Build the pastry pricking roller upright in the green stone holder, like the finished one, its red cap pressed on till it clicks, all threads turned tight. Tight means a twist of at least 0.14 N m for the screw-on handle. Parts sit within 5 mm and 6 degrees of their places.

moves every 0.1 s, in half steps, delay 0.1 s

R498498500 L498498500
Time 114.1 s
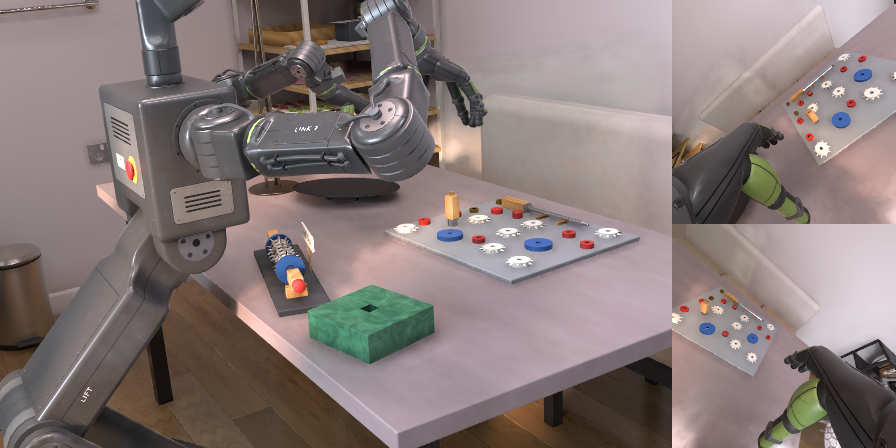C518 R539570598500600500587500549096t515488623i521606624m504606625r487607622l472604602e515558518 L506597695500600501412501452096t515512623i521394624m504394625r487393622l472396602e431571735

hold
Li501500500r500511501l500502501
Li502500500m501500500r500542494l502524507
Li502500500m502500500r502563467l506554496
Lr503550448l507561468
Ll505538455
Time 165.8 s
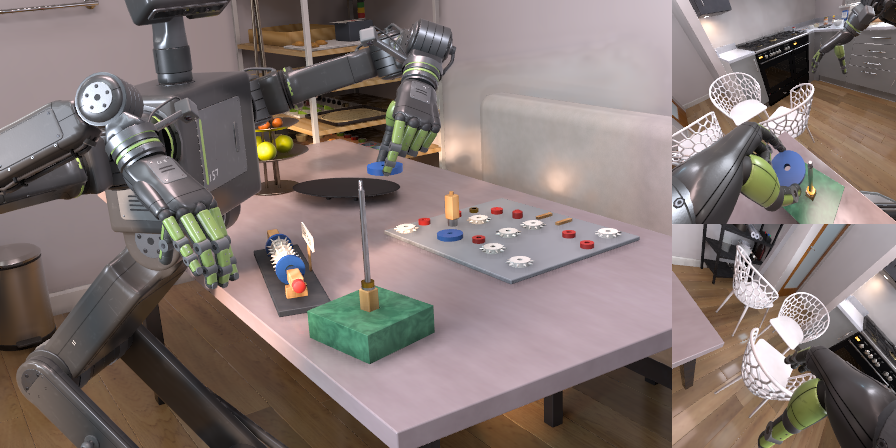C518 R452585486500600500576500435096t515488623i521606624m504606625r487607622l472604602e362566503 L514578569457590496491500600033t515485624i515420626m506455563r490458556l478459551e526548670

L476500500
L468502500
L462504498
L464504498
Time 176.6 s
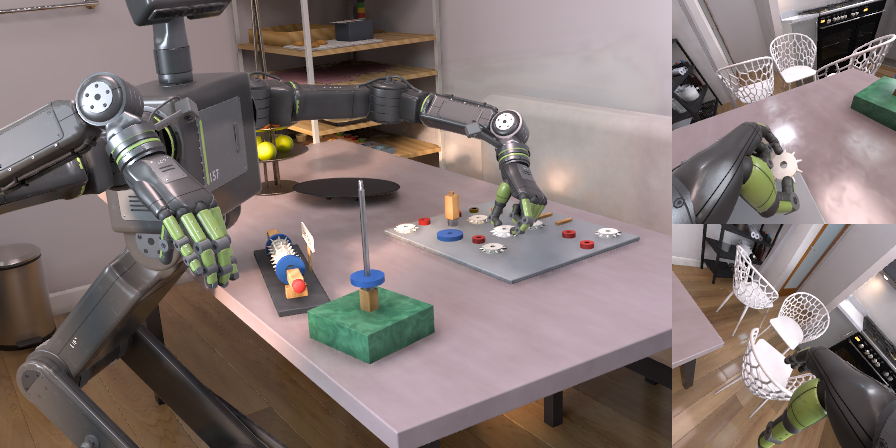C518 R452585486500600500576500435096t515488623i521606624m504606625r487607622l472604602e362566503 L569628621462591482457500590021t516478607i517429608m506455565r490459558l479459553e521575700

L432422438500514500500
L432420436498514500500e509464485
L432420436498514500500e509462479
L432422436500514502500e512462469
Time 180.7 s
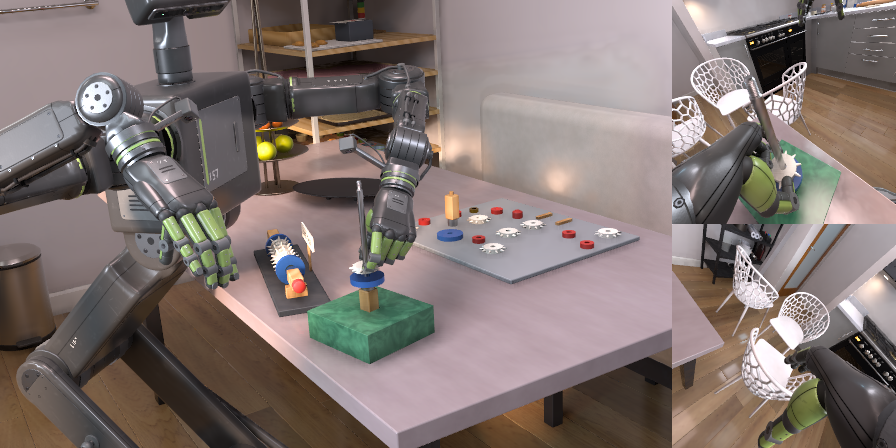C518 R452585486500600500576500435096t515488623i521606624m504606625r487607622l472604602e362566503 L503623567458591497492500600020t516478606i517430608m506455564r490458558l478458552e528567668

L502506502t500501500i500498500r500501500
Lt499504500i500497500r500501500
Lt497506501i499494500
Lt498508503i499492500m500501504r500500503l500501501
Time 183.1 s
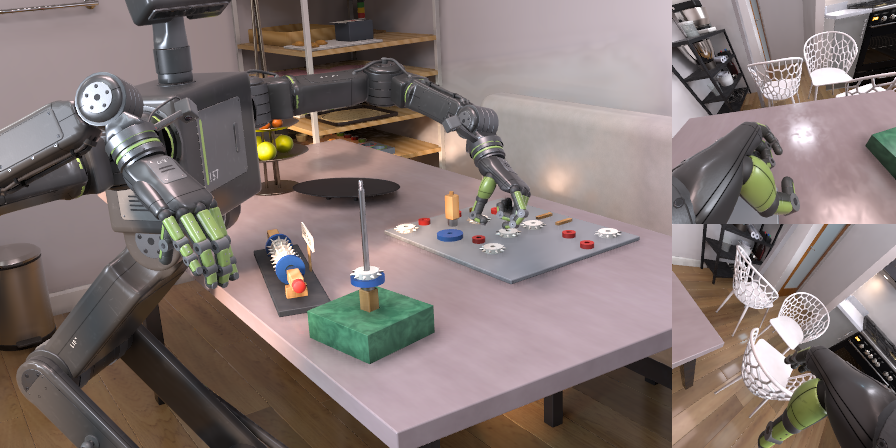C518 R452585486500600500576500435096t515488623i521606624m504606625r487607622l472604602e362566503 L566622610471590469427500568020t516479606i517430607m506457573r490459565l479461558e520566703

L599512588500456500500e493498514
L596516590500456500500e495502508
L597518588500458498500e498506500
L595526586500458498500e507512488
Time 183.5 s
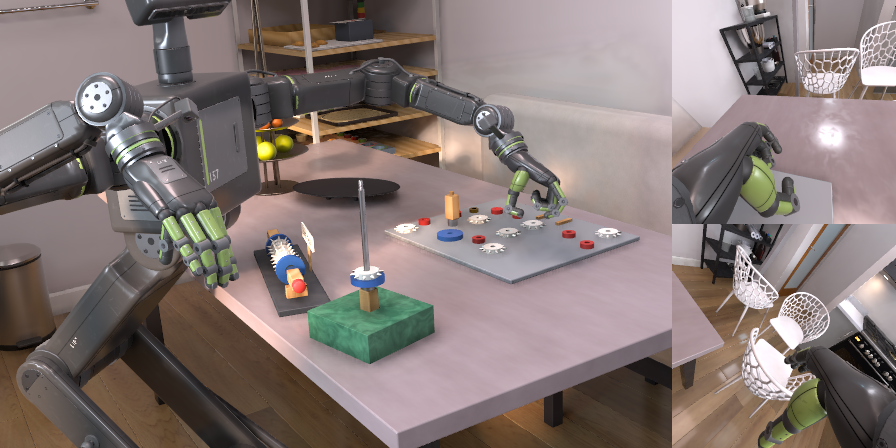C518 R452585486500600500576500435096t515488623i521606624m504606625r487607622l472604602e362566503 L590626631483590461407500538023t516479606i517427607m506457574r490459566l479461560e519567706

L591532582502458498500
L583534573502460500500
L572534563500468500500
L555530548500480498500
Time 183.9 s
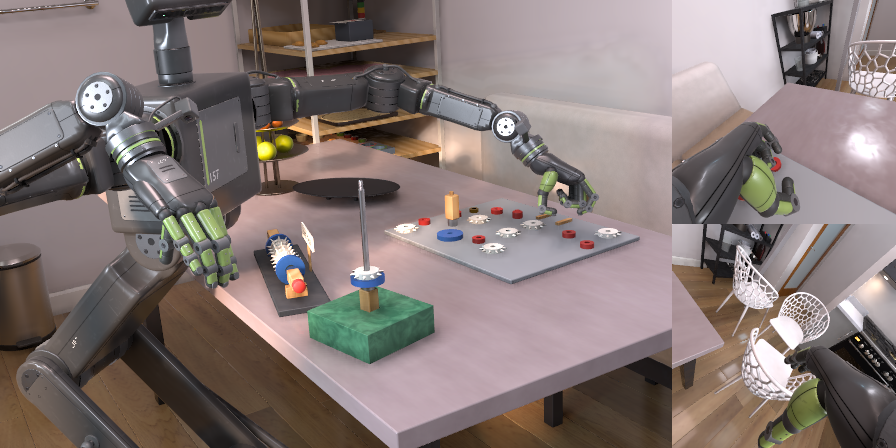C518 R452585486500600500576500435096t515488623i521606624m504606625r487607622l472604602e362566503 L608632646494591458401499512023t516479606i517427607m506457574r490459566l479461560e521570702

L536522532502490498500
L519510517
L508504506
L502500502
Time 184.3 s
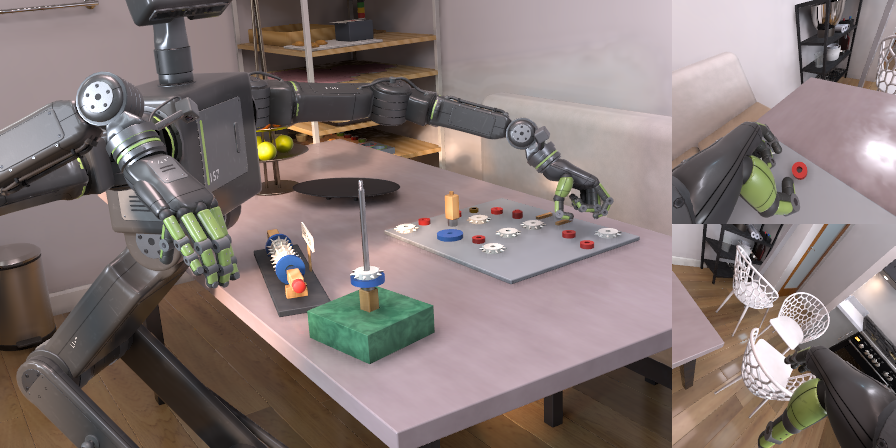C518 R452585486500600500576500435096t515488623i521606624m504606625r487607622l472604602e362566503 L617637653498591458400500503023t516479606i517427607m506457574r490459566l479461560e523576696

hold
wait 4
L500496500
hold
hold
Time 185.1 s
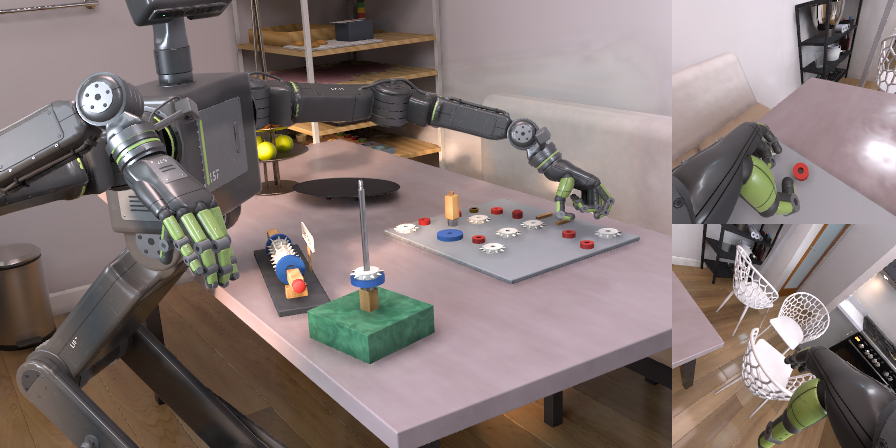C518 R452585486500600500576500435096t515488623i521606624m504606625r487607622l472604602e362566503 L617637653499591458400500503023t516479606i517427607m506457574r490459566l479461560e523576696

hold
L498502498
L499508492
L497520484
L498528476
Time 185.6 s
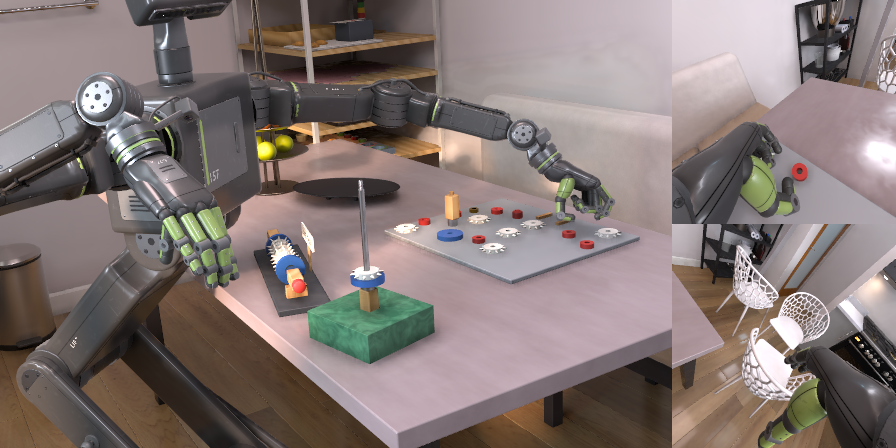C518 R452585486500600500576500435096t515488623i521606624m504606625r487607622l472604602e362566503 L617638652499591458400500503023t516479606i517427607m506457574r490459566l479461560e523577695

L500536476
L499538482
L499534492
L498524498t501495500i501505500
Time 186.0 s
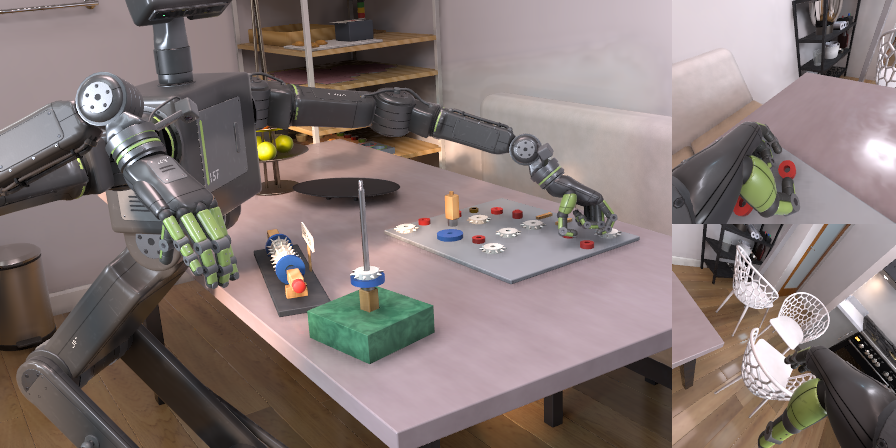C518 R452585486500600500576500435096t515488623i521606624m504606625r487607622l472604602e362566503 L617645648499591458400500503023t516479606i517427607m506457574r490459566l479461560e524581691

L500514500
L500506502i500505500
Lt500498500i500505500
Li500505500
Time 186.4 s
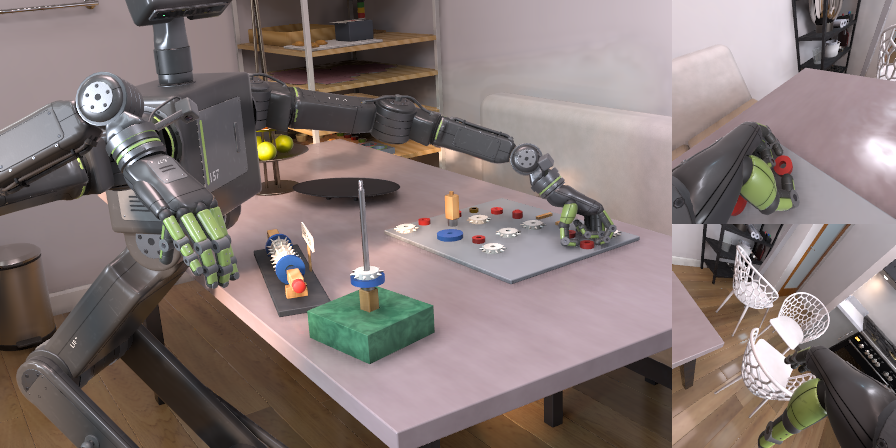C518 R452585486500600500576500435096t515488623i521606624m504606625r487607622l472604602e362566503 L617649647499591458400500503016t517475606i517432607m506457574r490459566l479461560e524584688

Lt500498500i501505500
Lt500499500i500501500
Lt500499499i500501499m500500499r500500499l500500499
Lt500497498i500503498m500500497r500500497l500500497
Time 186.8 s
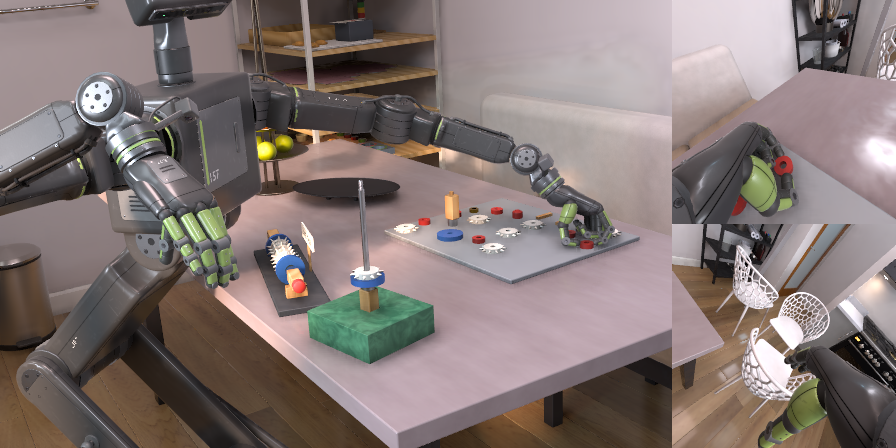C518 R452585486500600500576500435096t515488623i521606624m504606625r487607622l472604602e362566503 L617649647499591458400500503013t517474607i518436608m506457574r490459566l479461560e524584688

Lt500498499l501500497
Lt501497499i501504499m500500497r500500497
Li501505499m500500497r500500497l501499498
L498492500t500498499m500500497l500500498
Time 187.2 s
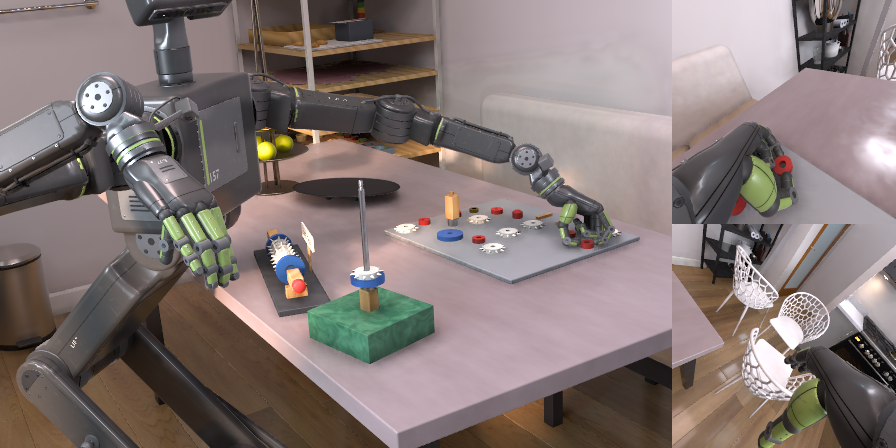C518 R452585486500600500576500435096t515488623i521606624m504606625r487607622l472604602e362566503 L617649647499591458400500503011t518473606i518435607m506457571r490459563l479461557e524584688

L498480500m500500497r500500497l500500498
L492454495m500500497l500500498e500460524
L479434487500504500500e495438540
L452424467498518500500m500499498r500499498l500499498
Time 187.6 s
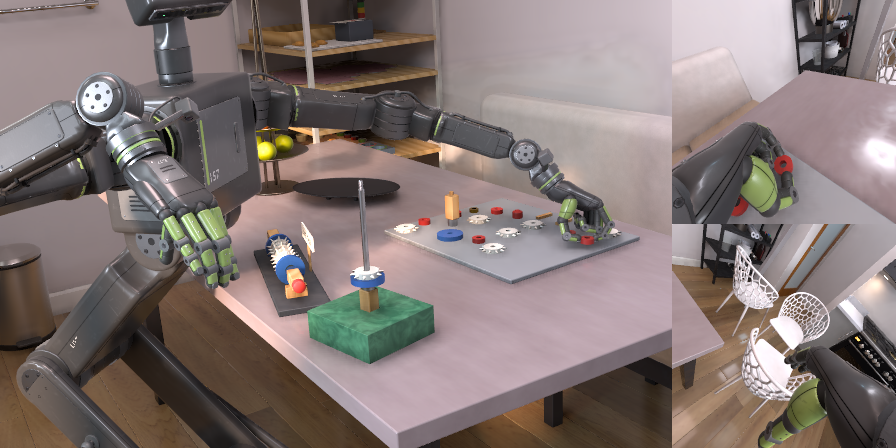C518 R452585486500600500576500435096t515488623i521606624m504606625r487607622l472604602e362566503 L617645647499591458400500503011t518472606i518435608m506457567r490460560l479460554e524580691

L425430447498532502500
L412432434500538500500
L408436430500540500500m500500499r500499499l500499500
Re500500498 L408438430500540502500e488468523
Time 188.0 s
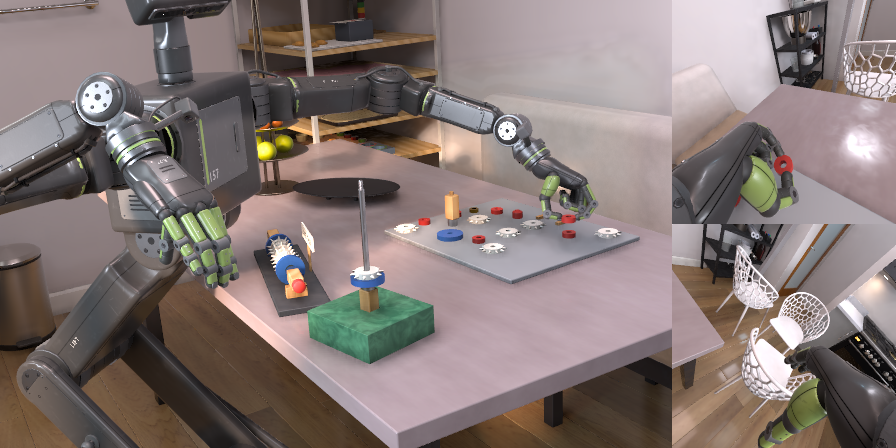C518 R452585486500600500576500435096t515488623i521606624m504606625r487607622l472604602e362566503 L600629635490591459403501525012t518472606i518435608m506456565r490459558l478459552e520567704

L408438430500540502500e491470515
L408438430498540500500e495472508
L408438430498540502500e498480502
L408436430500540502500e500482496
